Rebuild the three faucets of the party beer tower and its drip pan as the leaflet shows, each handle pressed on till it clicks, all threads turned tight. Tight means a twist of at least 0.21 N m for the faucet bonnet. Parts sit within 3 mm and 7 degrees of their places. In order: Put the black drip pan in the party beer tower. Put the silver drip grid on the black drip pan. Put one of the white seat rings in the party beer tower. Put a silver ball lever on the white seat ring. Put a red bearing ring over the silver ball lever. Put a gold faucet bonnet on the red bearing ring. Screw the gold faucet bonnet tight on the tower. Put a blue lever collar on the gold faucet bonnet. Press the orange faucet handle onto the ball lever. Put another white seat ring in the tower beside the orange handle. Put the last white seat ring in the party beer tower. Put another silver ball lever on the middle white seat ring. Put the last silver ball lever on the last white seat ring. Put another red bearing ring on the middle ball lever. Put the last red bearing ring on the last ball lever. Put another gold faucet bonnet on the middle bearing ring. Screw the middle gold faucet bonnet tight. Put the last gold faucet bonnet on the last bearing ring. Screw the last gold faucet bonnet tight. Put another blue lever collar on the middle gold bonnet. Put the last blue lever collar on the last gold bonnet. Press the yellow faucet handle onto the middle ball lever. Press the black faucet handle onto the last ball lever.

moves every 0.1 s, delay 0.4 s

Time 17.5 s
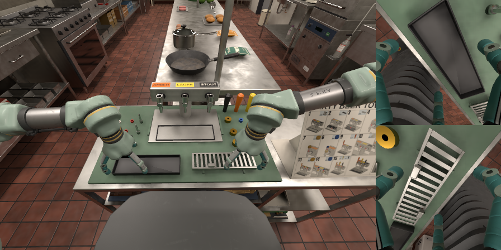C549 R553628321500600500500500400117t500433646i558533647m442533647e613534305 L451627317501600500499500600130t500573646i563464646m437464646e383561297 E500548

R500506499 L500515499
L500510499
hold
hold
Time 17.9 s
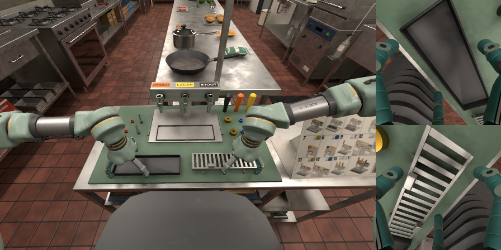C549 R553637320500600500500500400117t500433646i558533647m442533647e613542307 L451636317501600500499500600130t500573646i563464646m437464646e384565297 E500548

hold
hold
Rt500510500i493496500m507496500 Lt500490500i492505500m508505500
Rt500514500i490494500m510494500 Lt500486500i489506500m511506500
